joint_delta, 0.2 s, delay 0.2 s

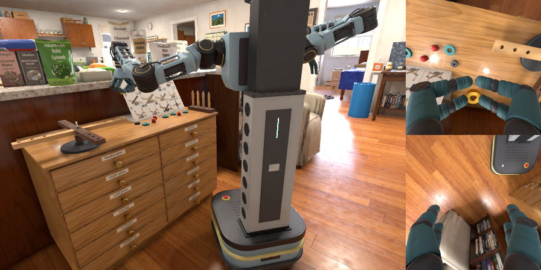R joints 34 119 -29 122 115 -85 -75, 321 -424 933, 0 0 -100, 0 100 0, 112, tips 19 -66 131, 19 66 131, -19 66 131, -19 -66 131. L joints -42 62 70 98 69 -111 -64, 268 629 872, 5 6 -100, -74 67 0, 3, tips 19 10 107, 19 -9 106, -19 -16 109, -19 16 110. Torso joints 567. Base. Camera -907 426 1036, 93 -16 -34, -18 -98 -3

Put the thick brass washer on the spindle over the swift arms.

R498498500497499500499500 L500501499502500499502501t500500500i500499500m500506497r500493496 B459532516
